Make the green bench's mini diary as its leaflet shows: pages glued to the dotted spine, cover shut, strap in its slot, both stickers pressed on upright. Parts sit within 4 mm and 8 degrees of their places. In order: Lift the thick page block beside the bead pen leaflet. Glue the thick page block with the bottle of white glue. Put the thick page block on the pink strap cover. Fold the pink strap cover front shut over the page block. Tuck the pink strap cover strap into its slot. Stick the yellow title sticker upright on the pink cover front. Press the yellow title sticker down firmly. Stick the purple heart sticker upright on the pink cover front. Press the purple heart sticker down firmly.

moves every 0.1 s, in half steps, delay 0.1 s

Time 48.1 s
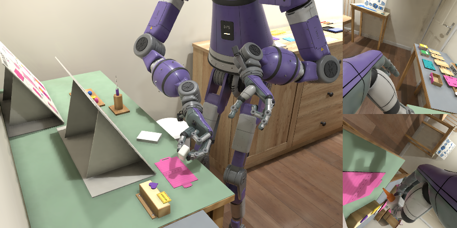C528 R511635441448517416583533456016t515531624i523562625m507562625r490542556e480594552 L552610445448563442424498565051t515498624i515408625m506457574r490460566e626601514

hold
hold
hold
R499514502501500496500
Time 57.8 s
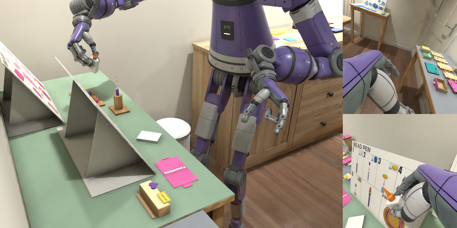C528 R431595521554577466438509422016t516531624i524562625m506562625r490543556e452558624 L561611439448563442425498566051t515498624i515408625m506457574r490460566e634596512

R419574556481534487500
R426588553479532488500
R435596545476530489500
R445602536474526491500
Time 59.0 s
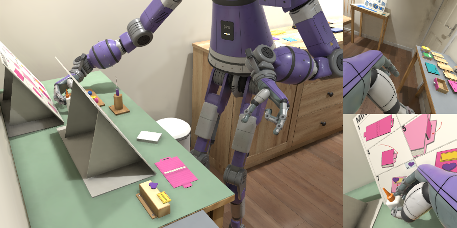C528 R398641541539541417409501458016t516531624i524561626m506562625r490543556e466591602 L561610439448563442424498565051t515498624i515408625m506457574r490460566e634596512

hold
R500502500
hold
Rt500508498i499496499m500497499
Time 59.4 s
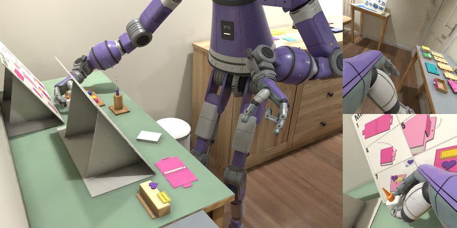C528 R398643541539541418409501458016t516531624i524562626m506562625r490543556e465591601 L561611439448563442424498565051t515498624i515408625m506457574r490460566e634596512

Rt500503499i500499499m500499499
Rt500499500i500501500m500501500
Rt500499500i500501500m500501500
Rt500498500i500502500m500502500
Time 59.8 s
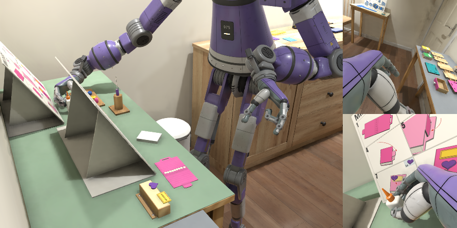C528 R398643541539542418409501458018t516529624i524562625m506563625r490543556e465591601 L561611439448563442424498565051t515498624i515408625m506457574r490460566e634596512

Rt500498500i500503500m500503500
Rt500494500i500507500m500506500r500499502
Rt499495500m500506500r500499505
Rt499497500r500499505
Rr500499505
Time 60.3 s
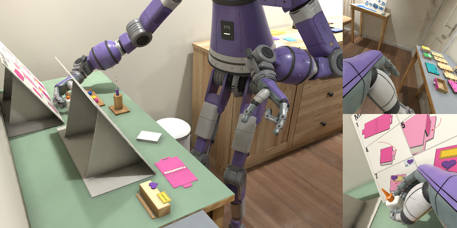C528 R398643541539541418409501458029t516524624i524569625m506568625r490542558e465591601 L561611439448563442424498565051t515498624i515408625m506457574r490460566e634596512

R499498502t500499500i499502500m500502500r500499505
R493492514t500493500i499507500m500507500r500499505
R487486530t500488500i500512500m500512500
R484478535t500483500i500516500m500516500
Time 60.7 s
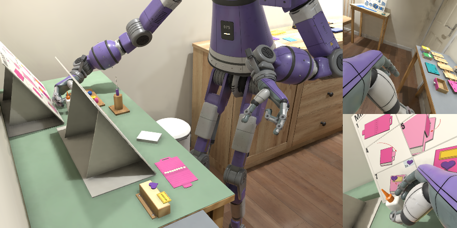C528 R398642542539541418409501458035t515522624i524572626m506572625r490541565e465590602 L561611439448563442424498565051t515498624i515408625m506457574r490460566e634596512

R483470536t500482500i500517500m500517500
R483454536t500482500i500517500m500518500
R483438536t500482499i500514500m500518500
R489430526t500487498i500510499m500513499e506478555
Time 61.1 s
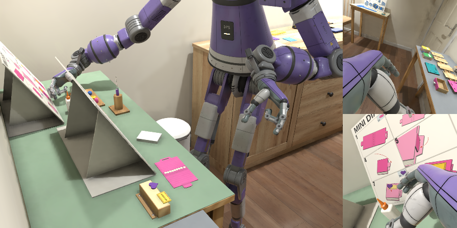C528 R394635550538542418409501458077t515501625i524593626m506593626r490541566e464587607 L561611439448563442424498565051t515498624i515408625m506457574r490460566e634596512

R497426516i500507498
R511420512m500503500
R521414514i500503499
R530408517
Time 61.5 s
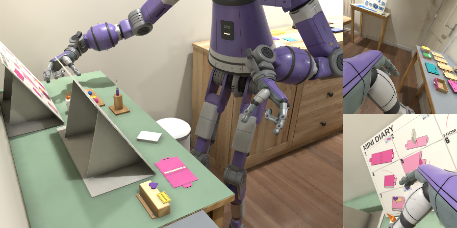C528 R393619554538542418409501458096t515489623i524605624m506606625r490541566e466583620 L560611439448563442424498566051t515498624i515408625m506457574r490460566e634596512

R534410518
R529430514
R518454509
R507478505e505488515
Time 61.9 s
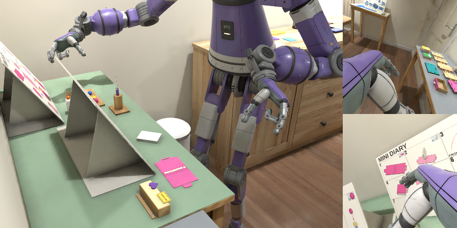C528 R400600558538542418409501458096t515488623i524606624m506607625r490541566e473576634 L561610439448563442424498566051t515498624i515408625m506457574r490460566e634596512

R501494503
hold
hold
hold
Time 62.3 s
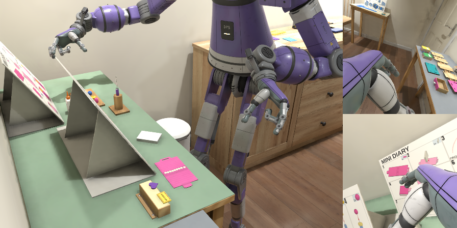C528 R401598559539542418409501458096t515488623i524606624m506607625r490541566e473575636 L561611439448563442424498565051t515498624i515408625m506457574r490460566e634596512

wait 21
B500501499
B501504497
B502508495
B502511493
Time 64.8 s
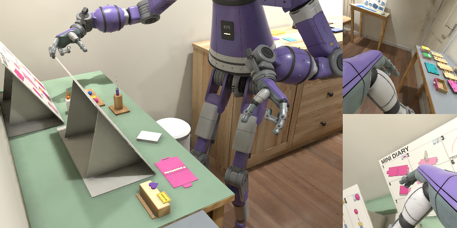C528 R402598559538541417409501459096t515488623i524606624m506607625r490541566e475575635 L560610438448563442425498566051t515498624i515408625m506457574r490460566e635596510

B503515490
B504518488
B504521486
B505524484
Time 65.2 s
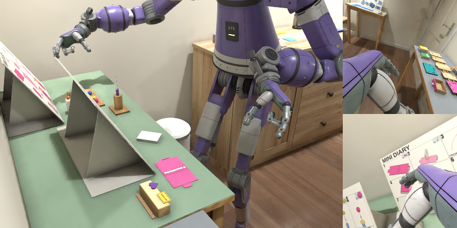C528 R406598559536541416408501461096t515488623i524606624m506607625r490541566e480575633 L561610434446563444427498568051t515498624i515408625m506457574r490460566e637596504

B506526482
B506529481
B507532479
B508534477
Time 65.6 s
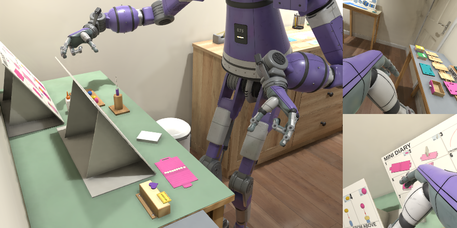C528 R413598558531541415406501466096t515488623i524606624m506607625r490541566e492575628 L562610425444563447430498572051t515498624i515408625m506457574r490460566e641596491

B508535476
B508536475
B508537475
B508538475
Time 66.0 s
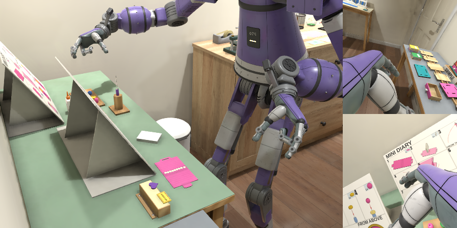C528 R425598556524541412403501474096t515488623i524606624m506607625r490541566e511575619 L562610411439563452437498577051t515498624i515408625m506457574r490460566e647596468

B508537475
B509537475
B509538475
B508536476
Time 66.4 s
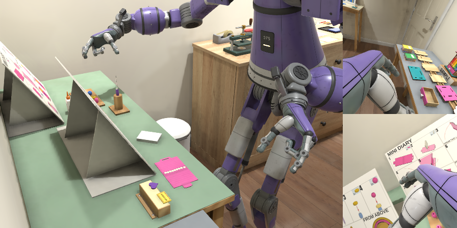C528 R434598554518541411402501481096t515488623i524606624m506607625r490541566e523575612 L561610400436563456442498581051t515498624i515408625m506457574r490460566e649596453

B507535476
B507533477
B507531479
B507530480
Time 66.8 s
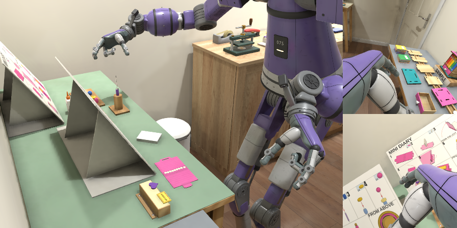C528 R445598551511541410401501488096t515488623i524606624m506607625r490541566e537575602 L560611388433563461448498586051t515498624i515408625m506457574r490460566e651596435

B506527482
B505524483
B504522485
B504519487
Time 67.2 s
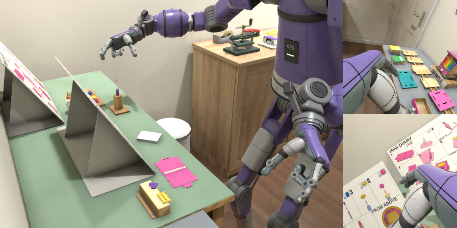C528 R453598548506541409400501494096t515488623i524606624m506607625r490541566e549575592 L557611378431563465454498589051t515498624i515408625m506457574r490460566e652596418

B503515490
B503512492
B502508495
B501504497
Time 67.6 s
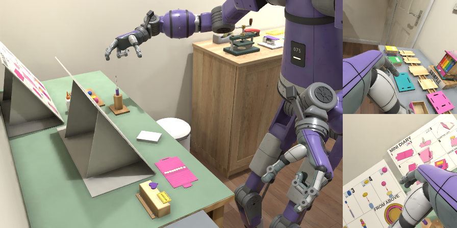C528 R456598546503542409400501497096t515488623i524606624m506607625r490541566e553575589 L556611373430563467456498590051t515498624i515408625m506457574r490460566e652596412

hold
hold
hold
hold
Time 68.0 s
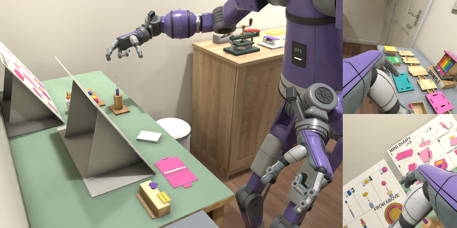C528 R457598546503541409400501497096t515488623i524606624m506607625r490541566e553575588 L556611373430563467457498590051t515498624i515408625m506457574r490460566e652596411

hold
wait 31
Ri499500500m500496500
Ri496500500m499478496
Ri494500500m498451481
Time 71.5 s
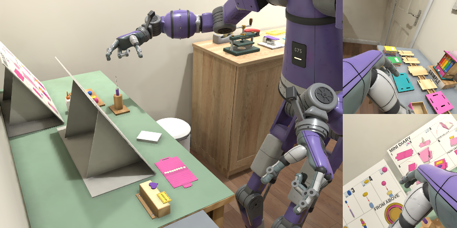C528 R457598546503541409400501497096t515488623i524606624m506606625r490541566e553575588 L556611373430563467457498590051t515498624i515408625m506457574r490460566e652596411

Ri493500500m500445458
Rm501462455
hold
hold
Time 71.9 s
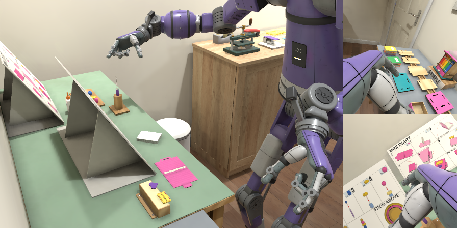C528 R457598546503541409400501497073t515488623i516605624m506546587r490541566e553575588 L556611373430563467457498590051t515498624i515408625m506457574r490460566e652596411

Rm500500496
hold
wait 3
R501500498
R510500484504504499500
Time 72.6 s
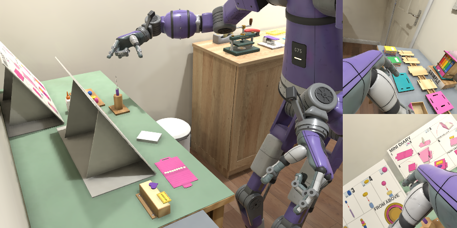C528 R457598546503541409400501497071t515488623i516604624m506544574r490541566e553575588 L556611373430563467457498590051t515498624i515408625m506457574r490460566e652596411

R520502469511508500500
R533516448515510499500
R542534430515510499500
R547550421515512499500
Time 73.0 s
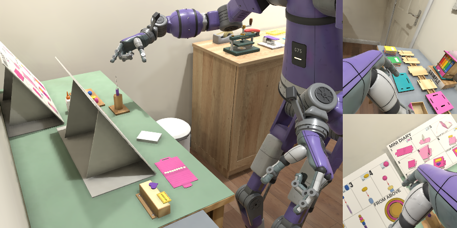C528 R462601537498549413400502504071t515488623i516604624m506544574r490541566e559573590 L556611373430563467457498590051t515498624i515408625m506457574r490460566e652596411

R547556421515512499500e500446530
R541548432511508500500e491464518
R535540442509506499500e516532484
R528538451509506499500e541584455
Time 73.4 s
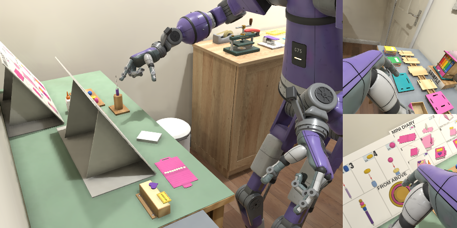C528 R471612521492558419401502511071t515488623i516604624m506544574r490541566e561566595 L556610373430563467457498590051t515498624i515408625m506457574r490460566e652596411

R532548446511508500500e552604431
R538562433515510499500e557608410
R536568428517512500500e557598399
R532568433517512500500e551580397
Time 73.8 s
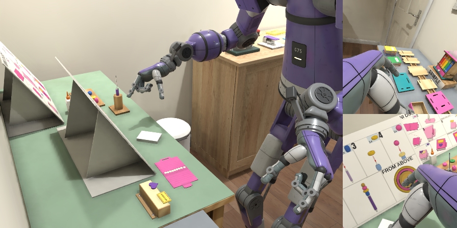C528 R479624508487565425402502518071t515488623i516604624m506544574r490541566e572587581 L556611373430563467457498590051t515498624i515408625m506457574r490460566e652596411

R524556451513510498500e538556416
R513540470511506500500e525532441
R506526483506504500500e513518464
R502510494e505506487
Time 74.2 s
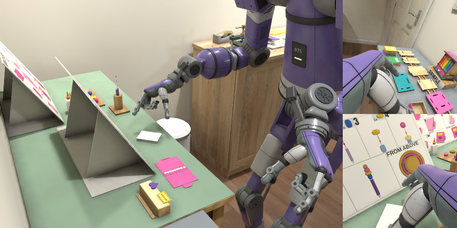C528 R483635498483571432403500524071t515488623i516604624m506544574r490541566e581600562 L556610373429563467457498590051t515498624i515408625m506457574r490460566e652596411

hold
hold
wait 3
R499502502
hold
